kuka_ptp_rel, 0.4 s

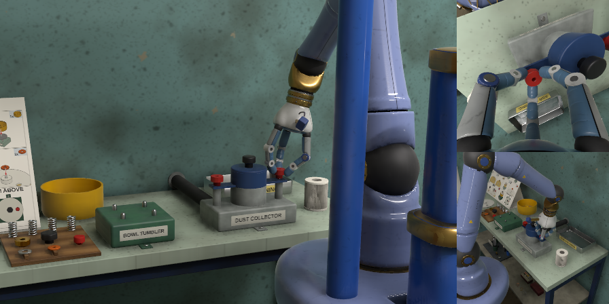R joints 4 11 -1 116 19 56 -61, 438 30 115, 0 26 -96, 71 68 18, 22, tips 0 -18 145, 17 10 147, -17 9 146. Torso joints 441. Base. Camera -1069 747 521, 91 -36 -22, -36 -93 1

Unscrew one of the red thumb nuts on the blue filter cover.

PTP_REL {A1 5.33, A2 -0.08, A3 5.98, A4 -0.04, A5 -1.64, A6 -0.39, A7 -49.46}
GRIP(7.1)
SET_index({index_x -0.2, index_y -0.7, index_z -1.3})
SET_middle({middle_x 0.6, middle_y 0.2, middle_z -1.5})
